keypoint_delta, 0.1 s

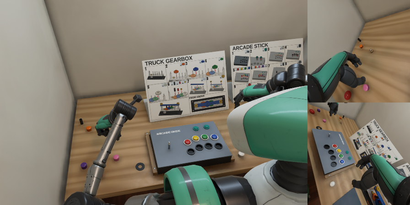R 341 584 653, 0 100 0, -74 0 67, 45, tips 15 17 124, 24 76 126, 6 77 125, -10 40 66, -21 39 60. L -190 698 651, 0 100 -1, 85 -1 -52, 40, tips 15 -19 124, 24 -74 125, 6 -74 125, -10 -41 66, -21 -39 60. Base. Camera 789, -1 63 78, 100 2 0

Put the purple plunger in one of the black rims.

R500500500504501497497501503t500500500i500500500r500500500l500500500 L463501473509500505492501491t499500500i500500500m500500500r500500500l500500500
